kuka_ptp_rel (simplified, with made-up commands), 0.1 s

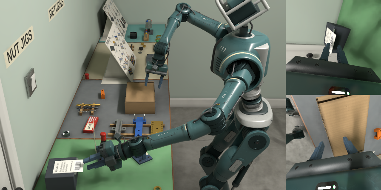R joints 114 22 -120 106 -85 61 -18, 461 -67 113, 21 3 -98, 97 13 21, 62. L joints 57 66 -75 62 0 -6 -2, 642 588 82, 92 18 -34, -34 -7 -94, 23. Torso joints 415. Base. Camera 265 1689 985, 13 -88 -47, -99 -13 -2

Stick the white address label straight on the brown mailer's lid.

L: PTP_REL {A1 1.32, A2 -1.28, A3 -1.40, A4 -2.26, A5 0.55, A6 0.89, A7 -0.16}
L: GRIP(20.5)
